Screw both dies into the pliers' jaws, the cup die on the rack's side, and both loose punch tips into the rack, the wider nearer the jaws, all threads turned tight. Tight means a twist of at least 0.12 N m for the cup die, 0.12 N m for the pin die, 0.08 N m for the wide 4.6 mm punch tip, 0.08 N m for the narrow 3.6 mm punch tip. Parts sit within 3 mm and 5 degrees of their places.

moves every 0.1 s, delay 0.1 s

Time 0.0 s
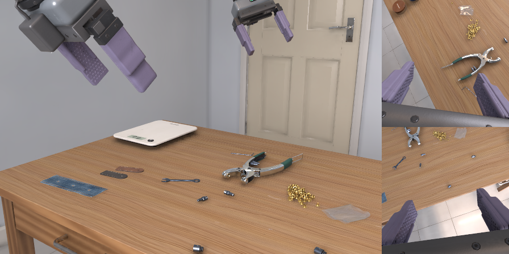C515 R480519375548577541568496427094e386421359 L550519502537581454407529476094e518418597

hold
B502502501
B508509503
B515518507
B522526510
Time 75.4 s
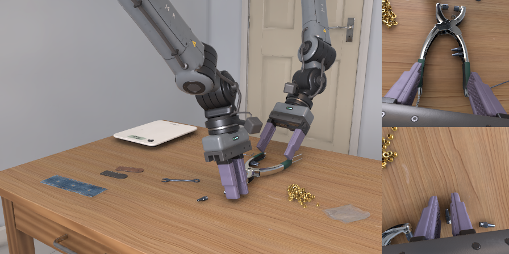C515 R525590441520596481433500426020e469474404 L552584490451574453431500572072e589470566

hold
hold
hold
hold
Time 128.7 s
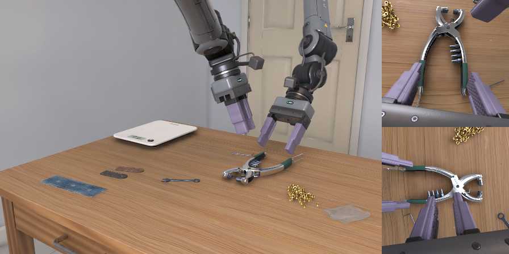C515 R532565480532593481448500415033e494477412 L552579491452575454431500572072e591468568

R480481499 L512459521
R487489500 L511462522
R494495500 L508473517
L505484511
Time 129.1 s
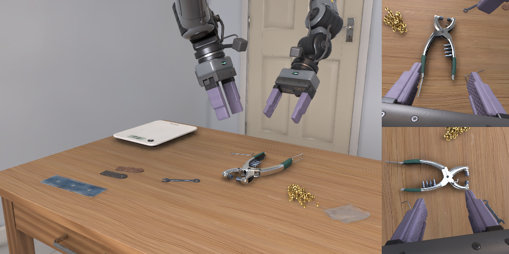C515 R524557480532593481448500415060e497472407 L558562500453575454430500572072e599456582

L502494505
L501499501
hold
hold
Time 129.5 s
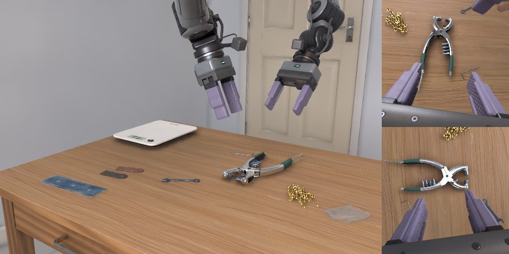C515 R524557480532593481448500415060e497472407 L558559502452575454431500572072e601452586

hold
hold
hold
hold
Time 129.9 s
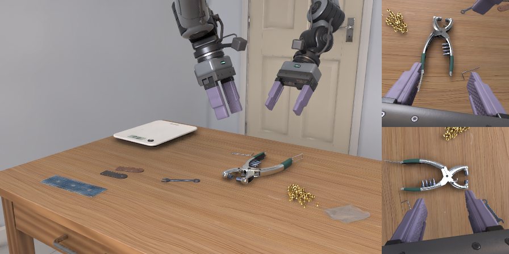C515 R524557479532593481448500415060e497472407 L558559502452575454431500572072e601453586

hold
hold
hold
hold
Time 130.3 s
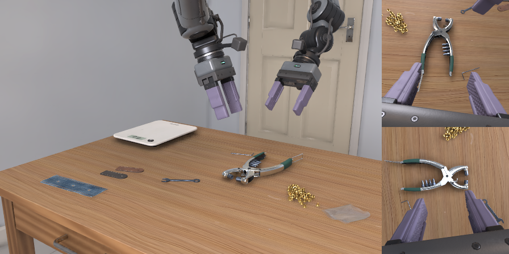C515 R524557479532593481448500415060e497472407 L558559502452575454431500572072e601453586

done
